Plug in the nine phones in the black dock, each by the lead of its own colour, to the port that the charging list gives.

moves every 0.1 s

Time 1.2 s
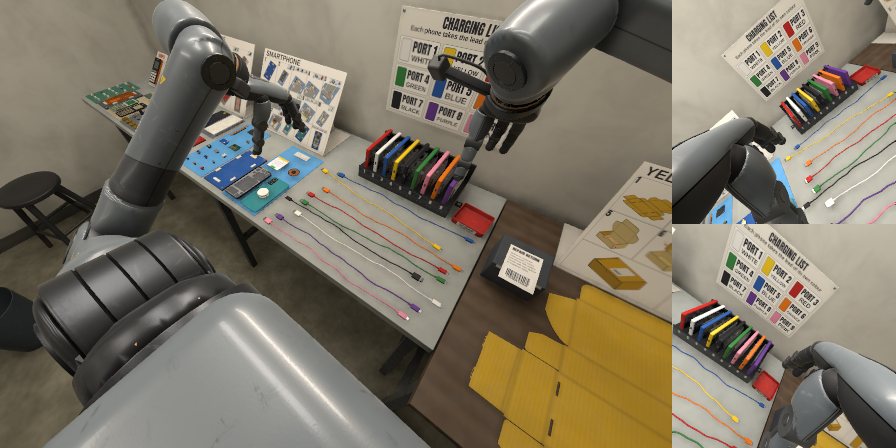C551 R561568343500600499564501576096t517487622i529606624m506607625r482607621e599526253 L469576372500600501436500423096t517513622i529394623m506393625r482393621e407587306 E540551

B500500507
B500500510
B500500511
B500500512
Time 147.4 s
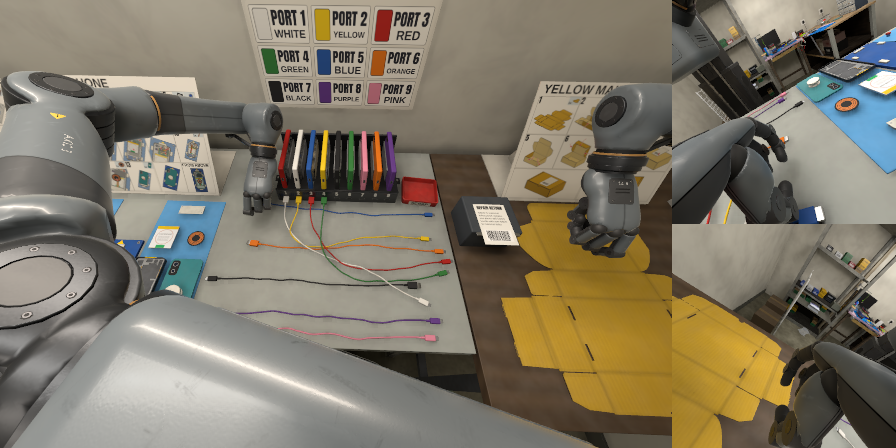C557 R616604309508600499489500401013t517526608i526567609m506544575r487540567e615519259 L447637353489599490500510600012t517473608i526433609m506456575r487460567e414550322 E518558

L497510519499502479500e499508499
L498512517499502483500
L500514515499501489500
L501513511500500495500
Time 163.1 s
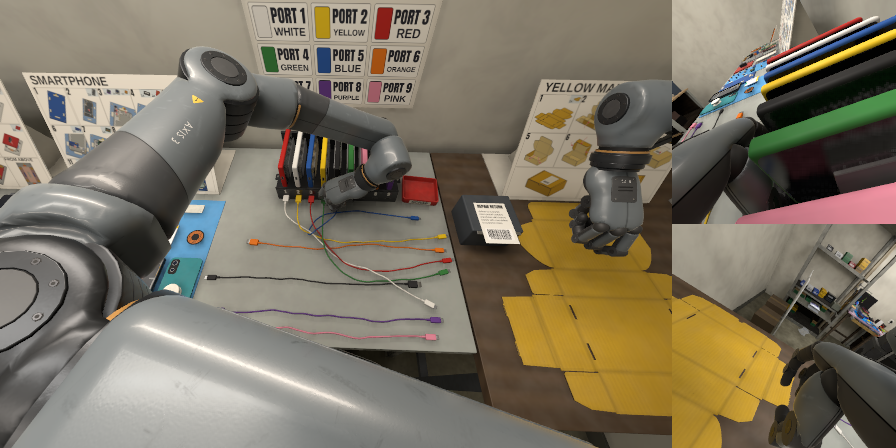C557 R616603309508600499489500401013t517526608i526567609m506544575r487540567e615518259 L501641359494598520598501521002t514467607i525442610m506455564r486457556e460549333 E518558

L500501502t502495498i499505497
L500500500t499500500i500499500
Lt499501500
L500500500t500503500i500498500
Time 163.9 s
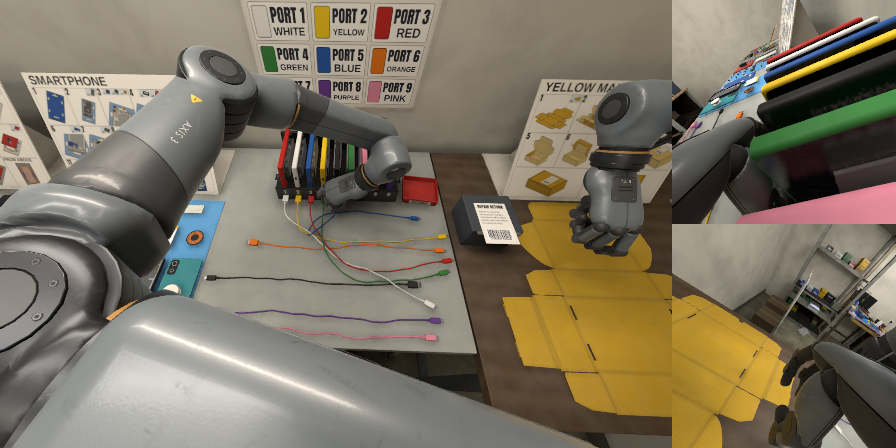C557 R616603309508600499489500401013t517526608i526567609m506544575r487540567e615518258 L501640358495598520598501521009t514472607i525436609m506455565r487458557e460548332 E518558

Lt503500500m500500506r500501505
Lm500500506r500501505
L500500498m500500505r500501504
L500501491503504501500m500501504r500501504
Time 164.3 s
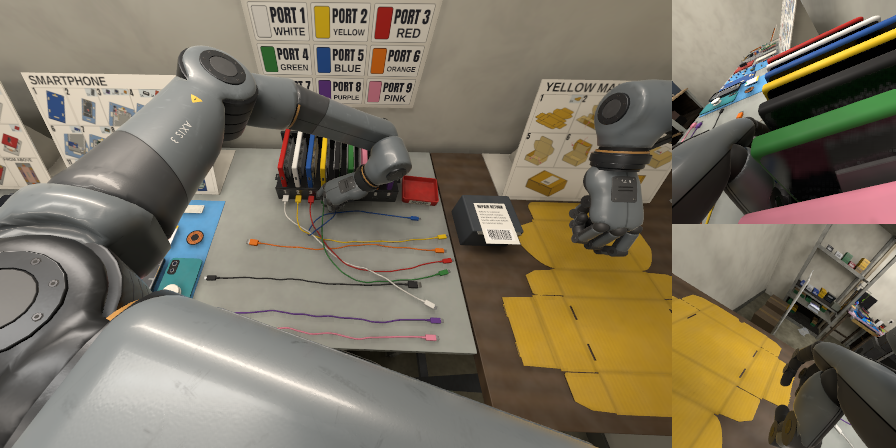C557 R616603309508600499489500401013t517526608i526567609m506544575r487540567e615518258 L501641358495598521598501520009t517472607i526436609m506456572r487459564e460548332 E518558

L499502484506508502500r500501503
L499503482506509502500m500500502
L499503485505507502500
L500502491503504501500
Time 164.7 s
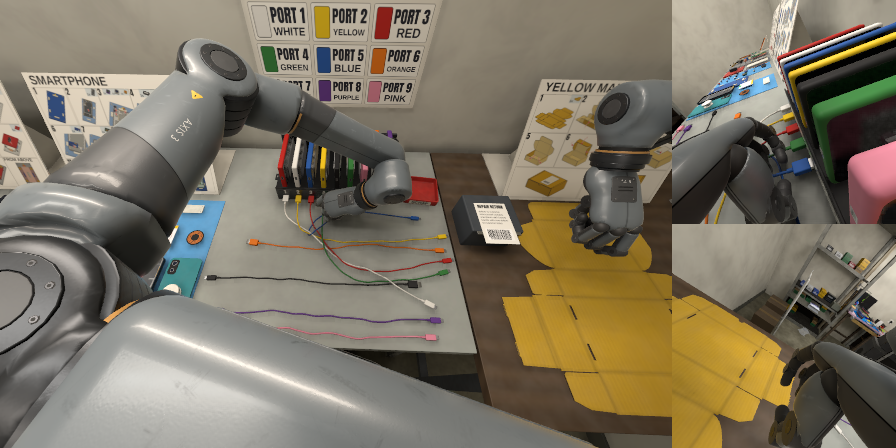C557 R616603309508600499489500401013t517526608i526567609m506544575r487540567e615518258 L501642351495595529600502509009t517472607i526436609m506456575r487460566e460547333 E518558

hold
Lr500500501
hold
hold
L500499501
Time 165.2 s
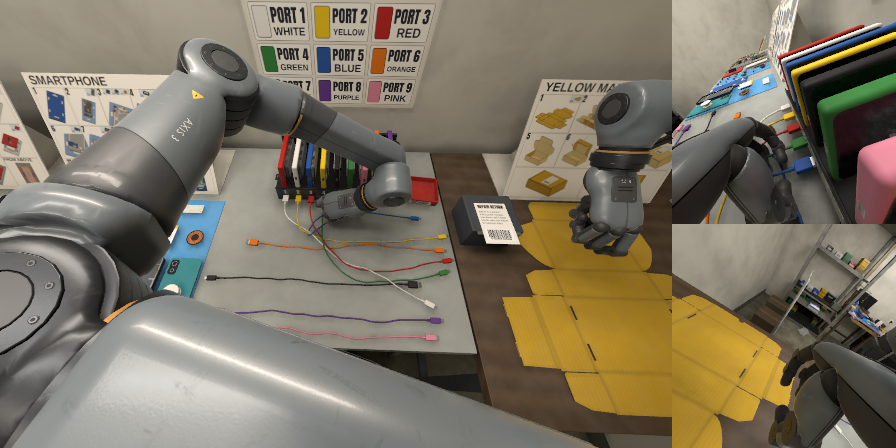C557 R616603309508600499489500401013t517526608i526567609m506544575r487540567e615518258 L501642351495595530600502508009t517472607i526436609m506456575r487460567e461546332 E518558

L499499503t501498500i500502500
Lt501496500i500504500
Li500504500
Li499505500
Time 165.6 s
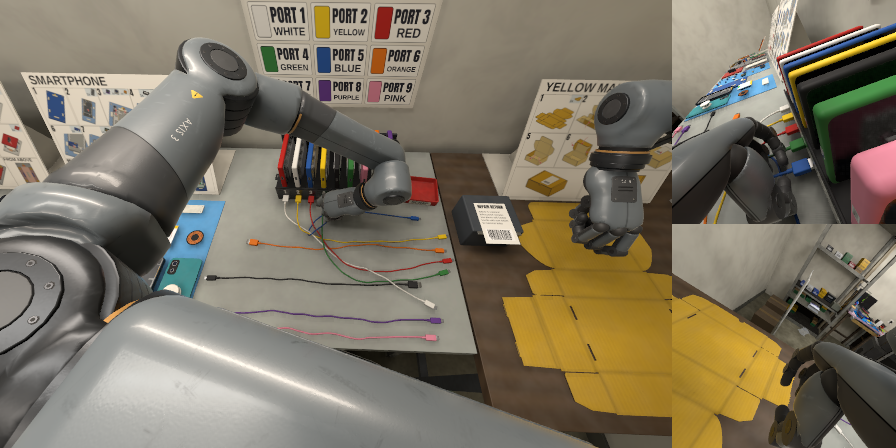C557 R616603309508600499489500401013t517526608i526567609m506544575r487540567e615518258 L501642352495595530600502509004t517468607i525440609m506456575r487460567e460546332 E518558

Lt500498500i500504500
Li500505500
Lt500498500i500505500
Lt500497500i500505500
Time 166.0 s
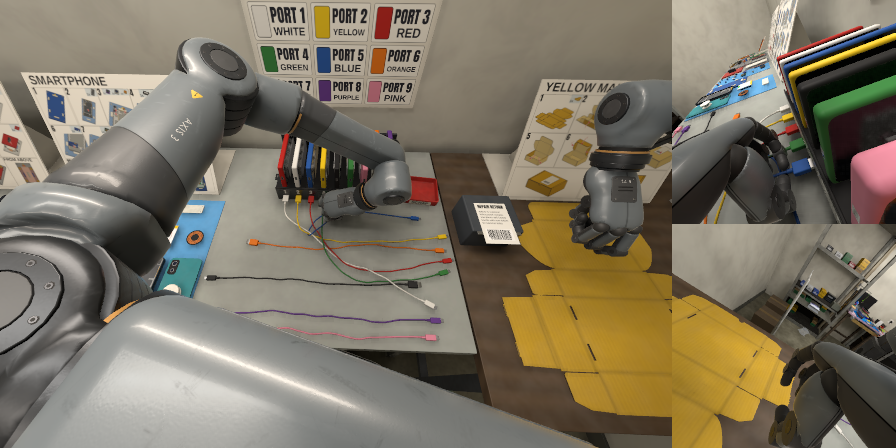C557 R616603309508600499489500401013t517526608i526567609m506544575r487540567e615518258 L501642352495595530600502509000t518466607i525446609m506456575r487460567e460546332 E518558

Lt500496500i500505500
Lt500496501i500505500
Lt500496500i500505499
L500500502t500496500i500504499
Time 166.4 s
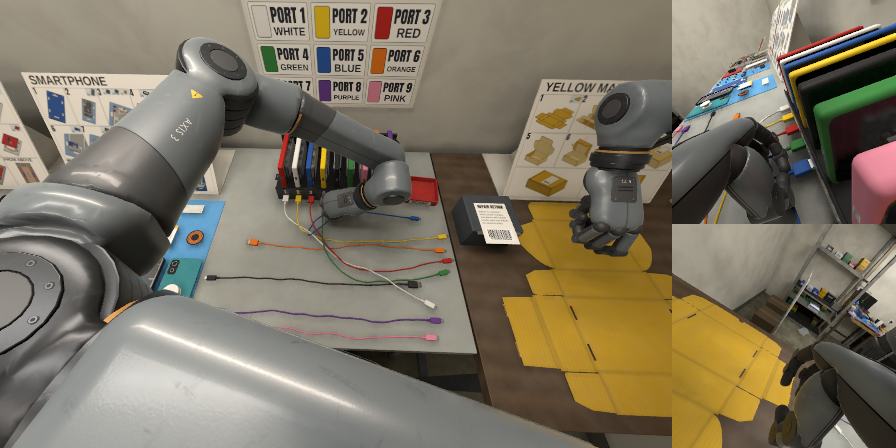C557 R616603309508600499489500401013t517526608i526567609m506544575r487540567e615518258 L501642352495595530600503508000t517463608i524449610m506456575r487460567e460546332 E518558

L501500504t500495499i500501499
L501500505t500497498i500503498r500500499
L500500507t501494497i499506496m500500498r500500498
L500500508t501492495i499509494m500500497r500500497
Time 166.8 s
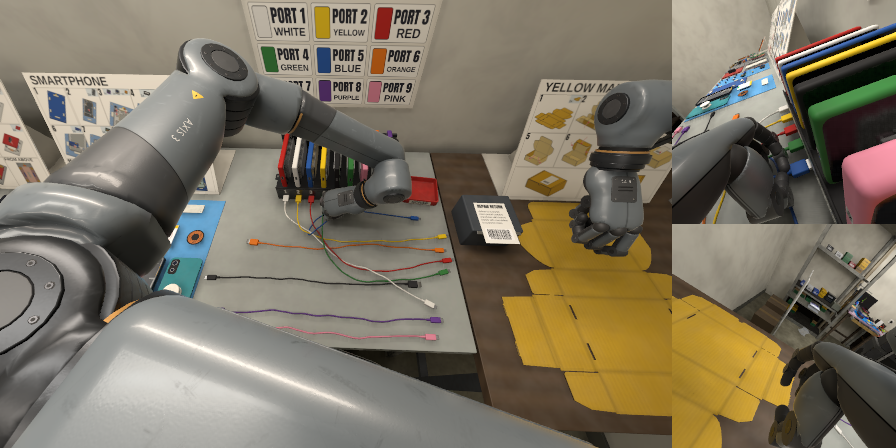C557 R616603309508600499489500401013t517526608i526567609m506544575r487540567e615518259 L501641353495595529600503509000t517462608i524449609m506456574r487460566e461546333 E518558

L500500510t502492496m500500497r500500497
L500500512m500500497r500500497
L501501513m500500497r500500497
L501501509m500500497r500500497
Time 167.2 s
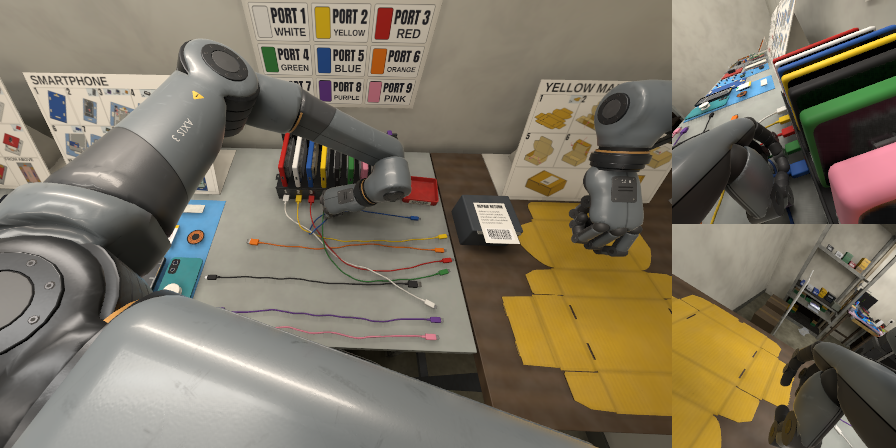C557 R616603309508600500489501401013t517526608i526567609m506544575r487540567e615518259 L501641355495595529600503509000t517462608i524449609m506456570r487460562e461547333 E518558

L501501509501501500500m500500497r500500497
R501501502 L501501509m500500497r500500497
Lm500500497
Lr500499498
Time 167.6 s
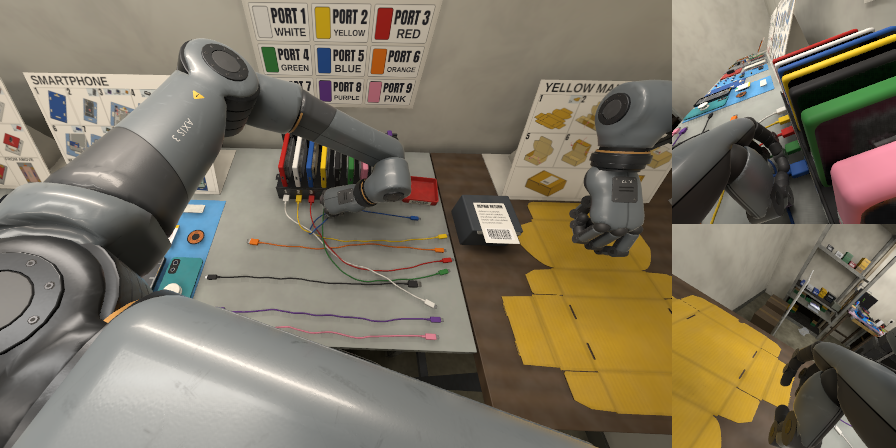C557 R617603309509600500489501401013t517526608i526567609m506544575r487540567e615518259 L501641355495595530600503508000t517462608i524449609m506456566r487460558e461547333 E518558

L501500504t501497497i500503497m500500501r500500501
L500499500t501504499i501493499m500500506r500500505
L500500499t500510500i501487500r500500507
R499500501 L500499499t500502501i500495501m500500506r500500506
